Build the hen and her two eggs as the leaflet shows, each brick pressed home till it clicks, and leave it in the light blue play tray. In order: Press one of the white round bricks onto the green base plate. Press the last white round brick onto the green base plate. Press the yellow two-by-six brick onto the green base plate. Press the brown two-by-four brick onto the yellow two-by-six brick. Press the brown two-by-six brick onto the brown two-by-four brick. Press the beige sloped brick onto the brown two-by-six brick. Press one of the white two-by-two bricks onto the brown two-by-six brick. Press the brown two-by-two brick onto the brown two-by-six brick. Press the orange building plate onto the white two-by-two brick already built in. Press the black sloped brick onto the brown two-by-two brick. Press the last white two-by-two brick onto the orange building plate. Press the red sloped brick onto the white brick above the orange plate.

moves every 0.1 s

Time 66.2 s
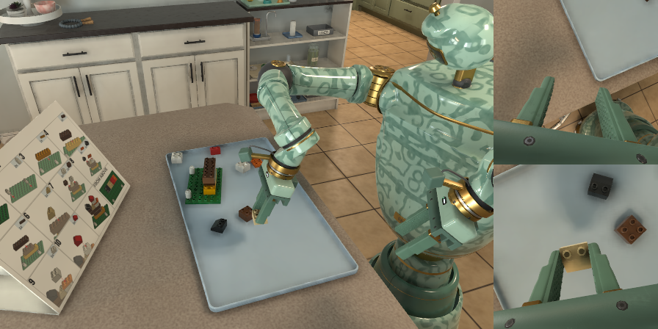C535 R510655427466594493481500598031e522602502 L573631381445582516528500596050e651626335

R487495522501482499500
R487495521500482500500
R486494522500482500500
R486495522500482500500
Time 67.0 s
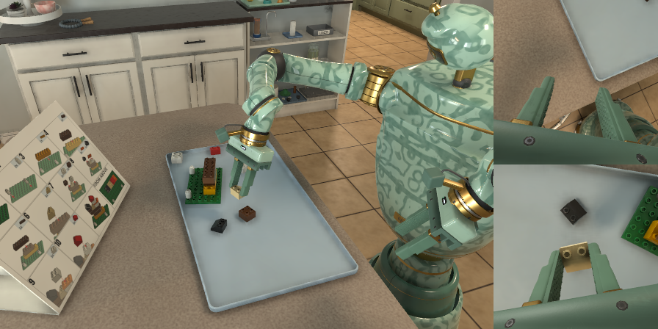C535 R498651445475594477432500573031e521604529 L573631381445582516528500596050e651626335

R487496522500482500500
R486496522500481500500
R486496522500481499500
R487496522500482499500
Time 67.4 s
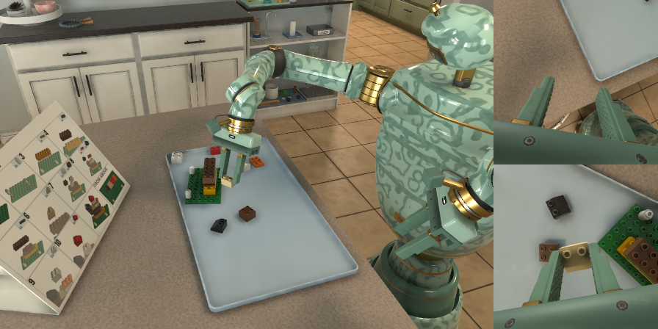C535 R493650453481594471417500555031e523605539 L573631381445582516528500596050e651626335

R487497522500482500500
R486497523500482500500
R486498523500481500500
R486498523500481500500
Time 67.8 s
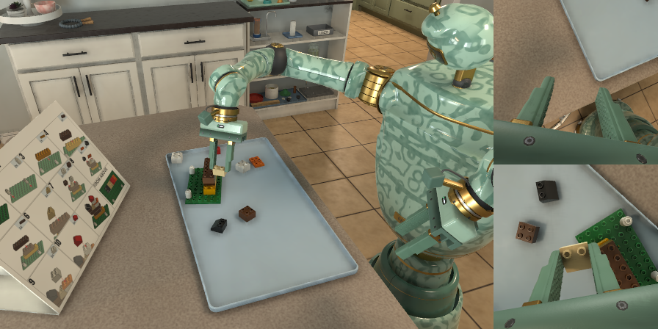C535 R486649464491594467404500527031e525605546 L573631381445582516528500596050e651626335

R486499524500482500500
R486500524500483499500
R487502521501485499500
R490506516501490500500
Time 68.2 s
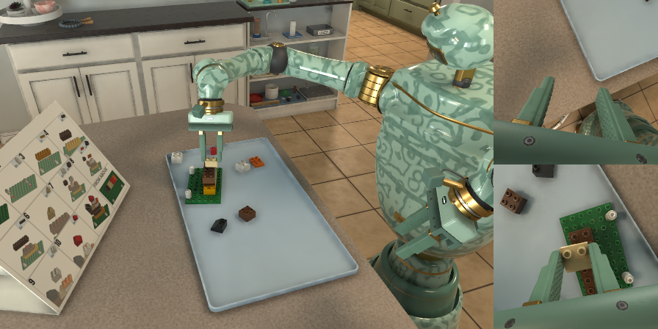C535 R480649474500594465400501503031e526606548 L573630381445582516528500596050e651626335

R494509511500495501500
R497507507500498501500
hold
hold
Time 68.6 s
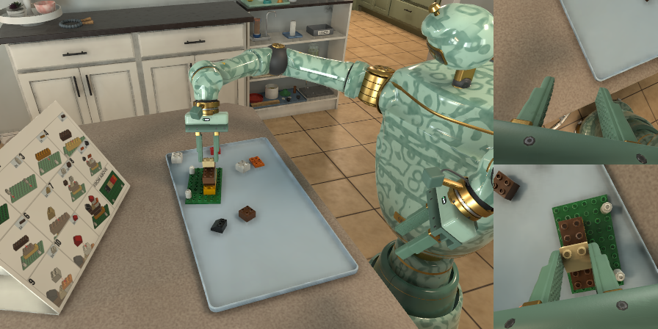C535 R478652477500594466400500498031e526607549 L573630381445582516528500596050e651626335

hold
hold
R500503500498500500500
R501506500497499500500
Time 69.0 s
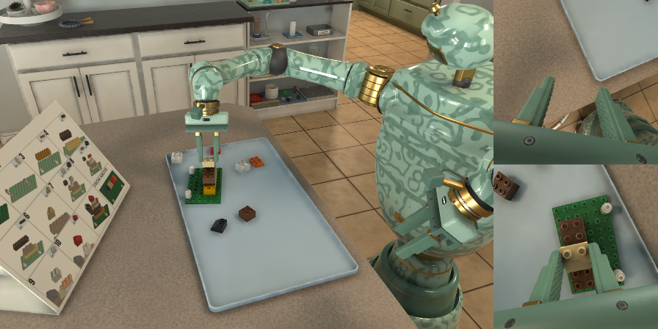C535 R478652477500594465400500498031e526607549 L573631381445582516528500596050e651626335

R502507501
R503505500499500500500
R501502501
R498501502
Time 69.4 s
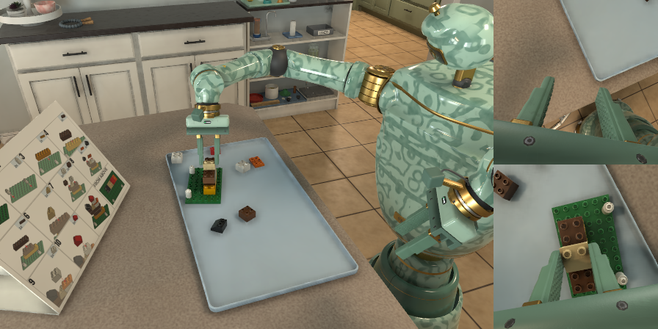C535 R478654477500593463400499498031e527609550 L573630381445582516528500596050e651626335

R497501500
R498501498
R502501498
R504501500
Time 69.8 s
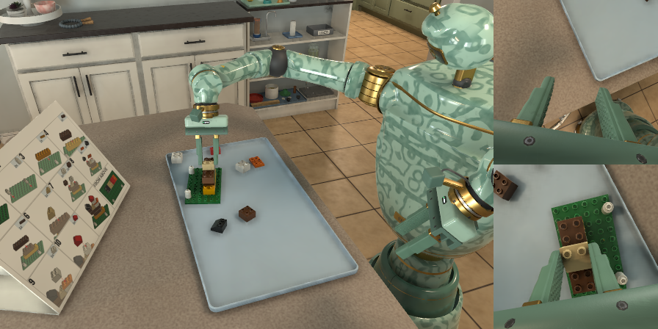C535 R478654477500593463400500498031e527608550 L573630381445582516528500596050e651626335

R504501501
R502501501
R499502500
R498501499
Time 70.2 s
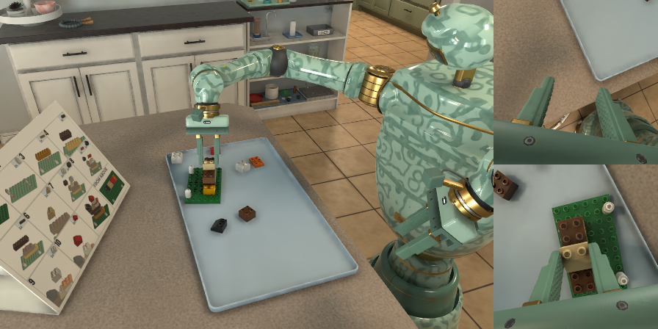C535 R478654477500593463400499498031e527609550 L573631381445582516528500596050e651626335

R501501499
R504502500
R503507499502500499500
R501513498503500498500
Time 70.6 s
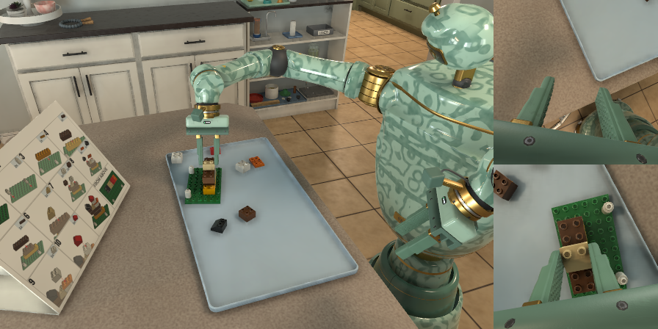C535 R478654477500593464400499498031e527609550 L573630381445582516528500596050e651626335

R501513498501500498500
R501511499498500499500
R501511499500499500500
R501509499503499501500
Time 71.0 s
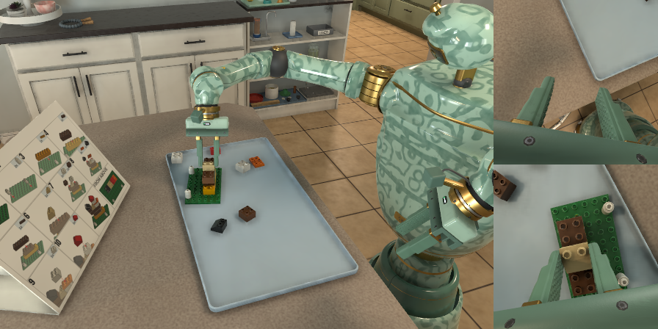C535 R478655477500593462400499498031e527609550 L574630381445582516528500596050e651626335

R501505500502500499500
R501501500500500498500
R502500500499499498500
hold
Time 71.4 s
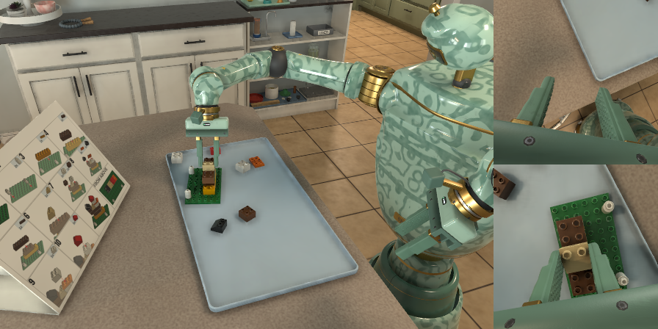C535 R478655477500593464400499498031e527609550 L573631381445582516528500596050e651626335

R501499500
hold
R501500500500500500515
R501500500500501500513
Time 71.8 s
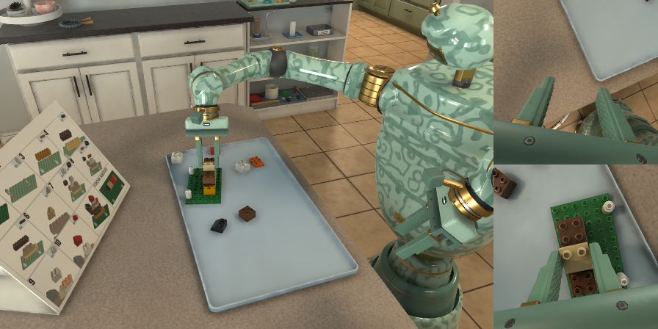C535 R478655477501593464400500497045e527609550 L573630381445582516528500596050e651626335

hold
hold
R500497500
R498488502499501500500
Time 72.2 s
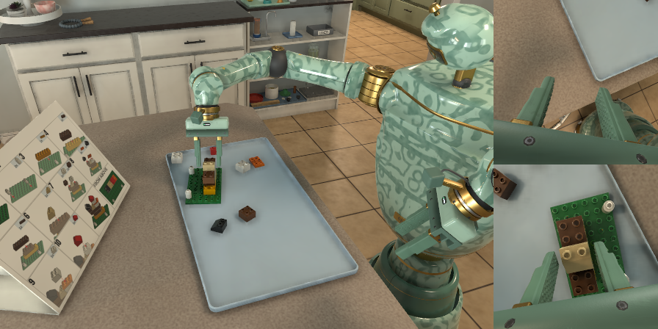C535 R478655477501593464400500498044e527609550 L573630381445582516528500596050e651626335

R496480505499503500500
R493482509499508500500
R491488512498514500500
R489494513497517500500
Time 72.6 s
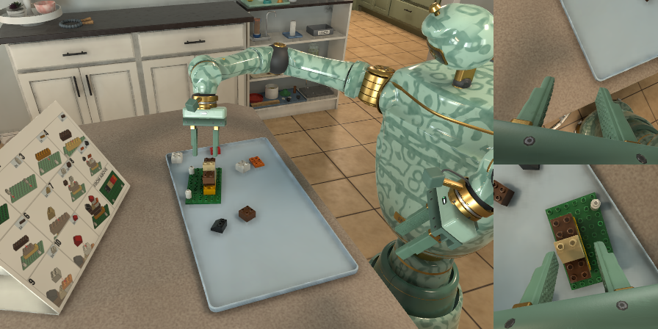C535 R475648480497592462400500510044e528607552 L573631381445582516528500596050e651626335

R488497514497518501493
R488499514498519501500
R489500513498519501500
R489502513498519502500
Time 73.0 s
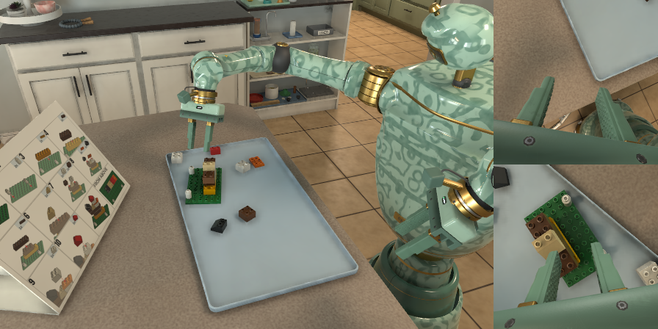C535 R470648486485591461407500536037e530608556 L573631381445582516528500596050e651626335

R489502513497519502500
R488502514497519502500
R488503514498518502500
R489504513498518502500
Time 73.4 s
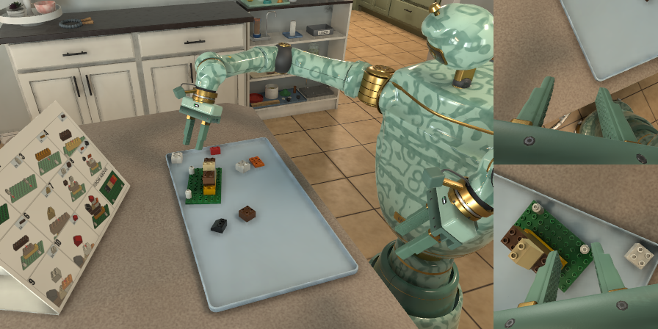C535 R465649492472589463420500560037e532610560 L573630381445582516528500596050e651626335

R489504513498519503500
R489504513498519503500
R489505513498519503500
R489506513499519502500
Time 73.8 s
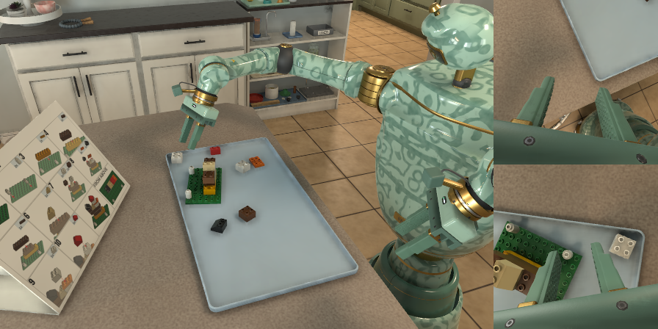C535 R460651497460587470440500580037e534612563 L573630381445582516528500596050e651626335

R489506514499519503500
R489507514499518503500
R489508514499518503500
R489509514499519503500
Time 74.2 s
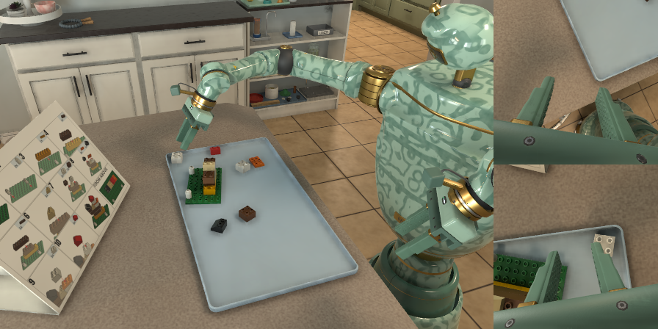C535 R455654503450585481464500593037e534613563 L573630381445582516528500596050e651626335

R488510514500519503500
R489512514500517503500
R490514513500515503500
R492516511500511502500e498502497
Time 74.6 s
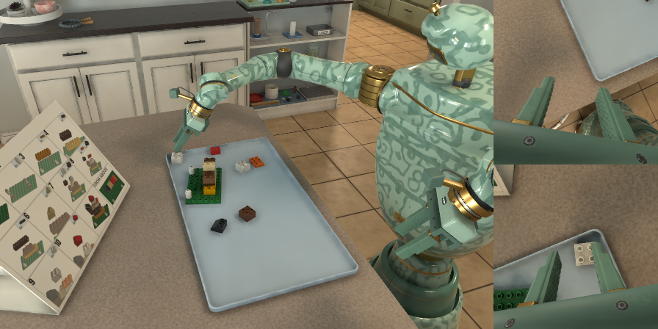C535 R450659508445583492486500599037e533615562 L573631381445582516528500596050e651626335

R494516507500507501500
R497509503500503501500
R500504502
hold
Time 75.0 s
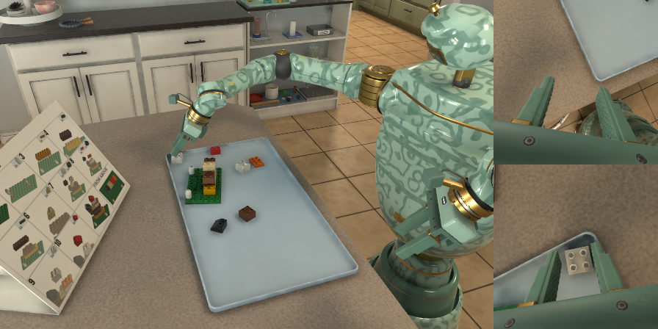C535 R448664510443582497495500600037e533615561 L573631381445582516528500596050e651626335

hold
R500503500
R500507500
R501511501
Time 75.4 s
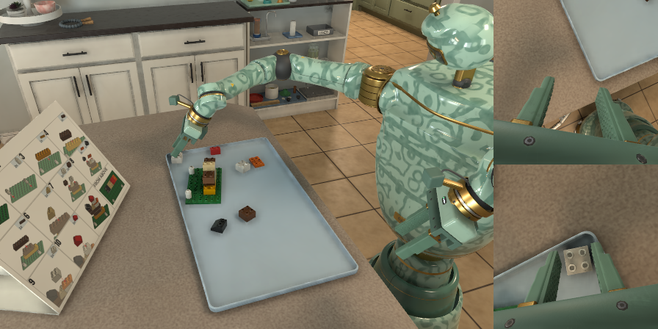C535 R448666511443582497495500600037e533616561 L573631381445582516528500596050e651626335

R501513501
R500510500
R500506500
hold
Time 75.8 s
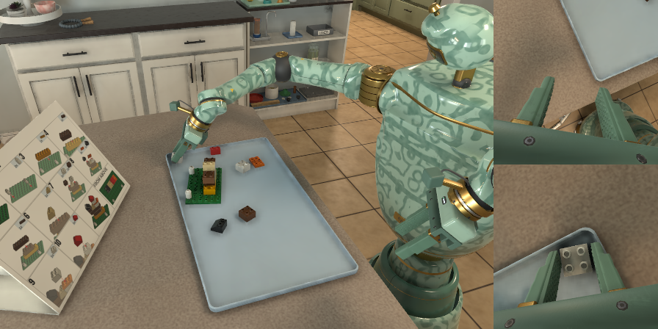C535 R448670511443582497495500600037e532617561 L573631381445582516528500596050e651626335

hold
hold
R501499500500500500463
hold
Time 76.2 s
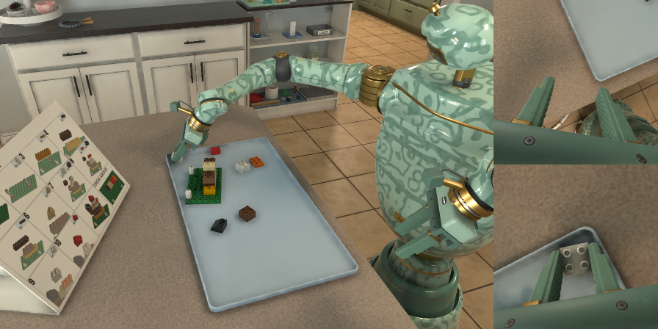C535 R448670511443582497495500600031e533617561 L573631381445582516528500596050e651626335

hold
hold
R501494499
R502483498500499500500
R504476494500496500500
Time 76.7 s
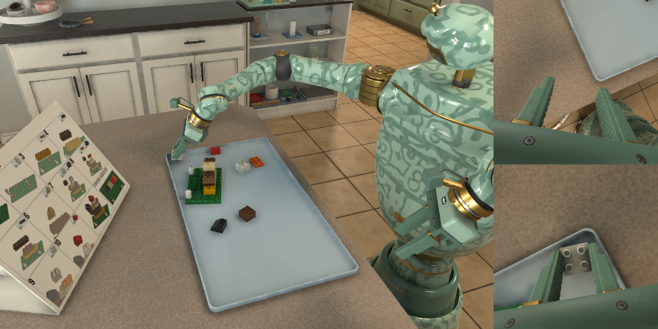C535 R449666510443582496494500600031e533617561 L573631381445582516528500596050e651626335

R508475488500491500500
R511478484500486500500
R511480483500483500500
R512483482500482500500
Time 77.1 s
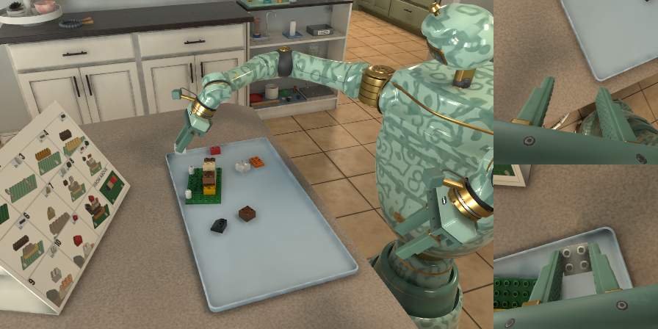C535 R453657503444582485473500596031e534614563 L573631381445582516528500596050e651626335

R512485482500481500500
R512486483500481499500
R512487483499482499500
R512488483499482499500
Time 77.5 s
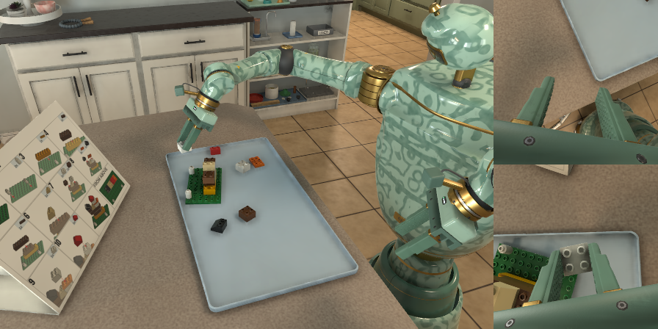C535 R458651496451582470448500586031e535613564 L573631381445582516528500596050e651626335

R512488483500481500500
R511489483500481500500
R511490483499482500500
R512491483499482499500
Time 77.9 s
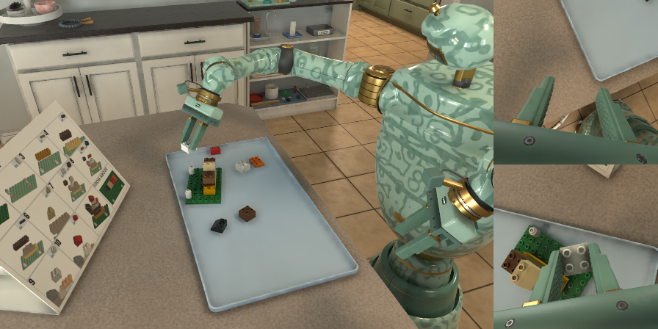C535 R463647489460582458427500568031e534612564 L573631381445582516528500596050e651626335

R512492483500481499500e497494495
R512492483500481500500
R512492484500482500500
R512494484500482499500
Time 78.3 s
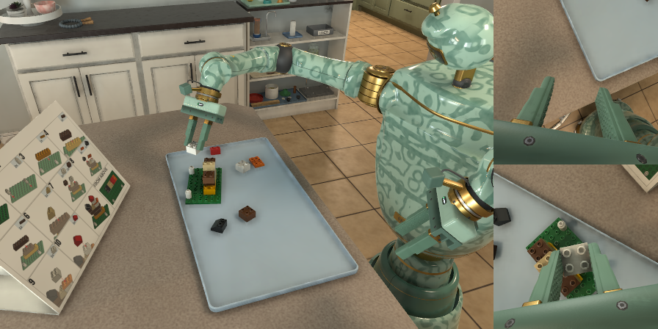C535 R468644482473582449411500546031e533610561 L573631381445582516528500596050e651626335

R512495483500482499500
R512496483500482500500
R512496483499482500500
R512499483499482500500
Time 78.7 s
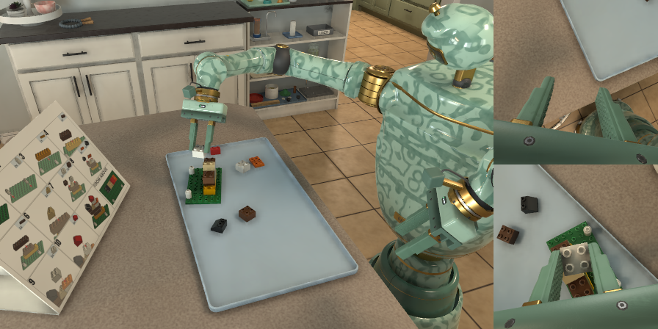C535 R473642474488582444402500521031e530610556 L573631381445582516528500596050e651626335

R512502483500482500500
R512507484500483500500
R511512486500487499500
R509517490500491499500
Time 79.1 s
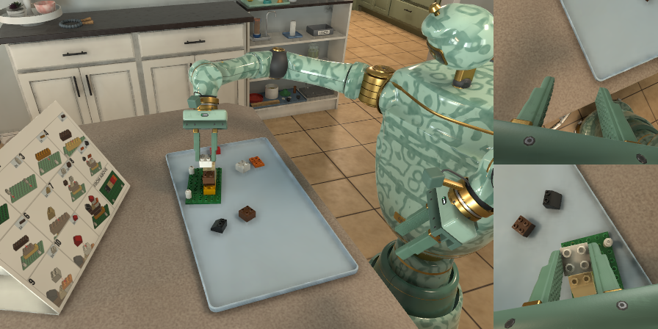C535 R478646468501582443400500499031e527611551 L573631381445582516528500596050e651626335

R505520494
R502517498
R501508499
R501501500
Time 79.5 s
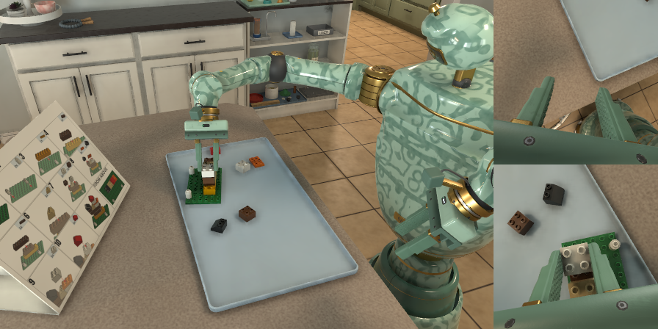C535 R478652466502582443400501497031e527613550 L573631381445582516528500596050e651626335

hold
hold
R500501505500499501500
R500503508
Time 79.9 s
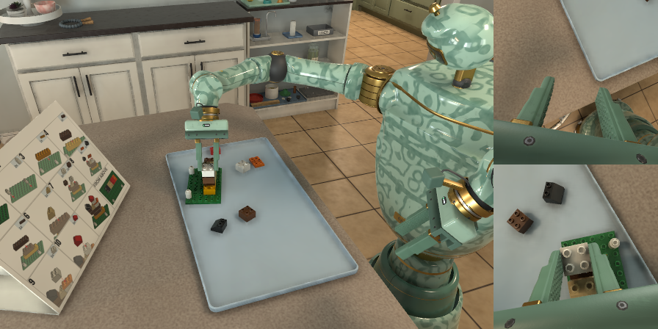C535 R478652468502582443400500496031e527613551 L573631381445582516528500596050e651626335

R500505505
R501505500
R502503501
R502502503
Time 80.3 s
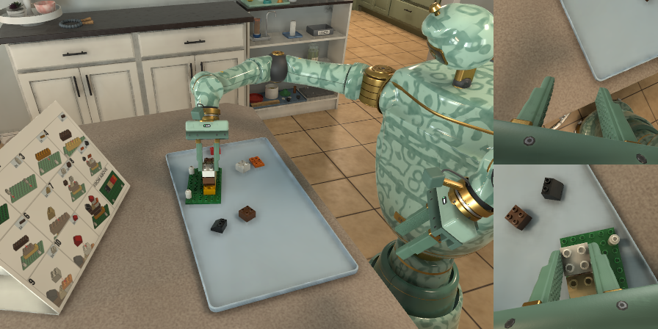C535 R478653468502582442400499496031e527614552 L573631381445582516528500596050e651626335

R500502503500500499500
R498501502
R499501499
R500501497
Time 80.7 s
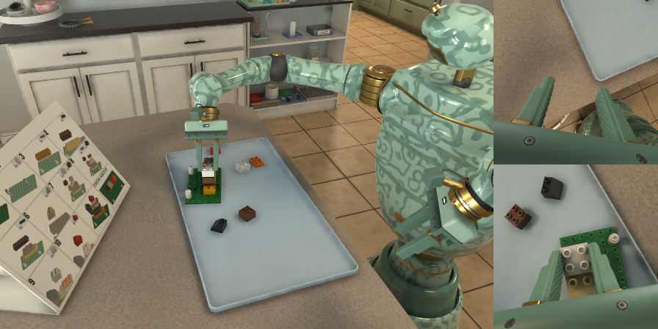C535 R478654469502582442400500496031e527614552 L574630381445582516528500596050e651626335

R502501497
R502501499
R501501501
R500501502
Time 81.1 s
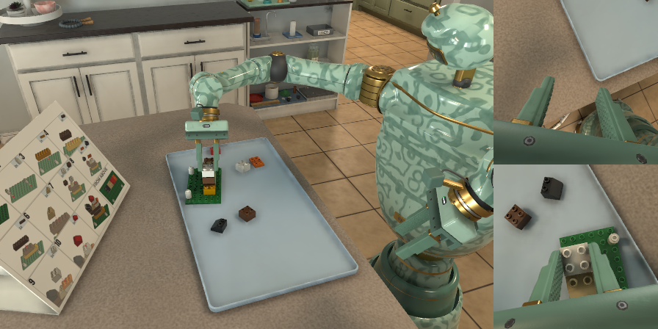C535 R478654469502582442400500496031e527614552 L573631381445582516528500596050e651626335

R500501500
R501502498
R501507497502500500500
R501512498503500499500
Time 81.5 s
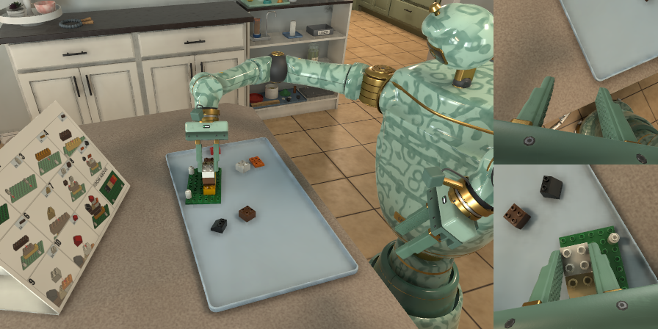C535 R478654469502582443400500496031e527614551 L574630381445582516528500596050e651626335

R501511498500500499500
R501510499498500500500
R501510498501500501500
R501509498504500501500
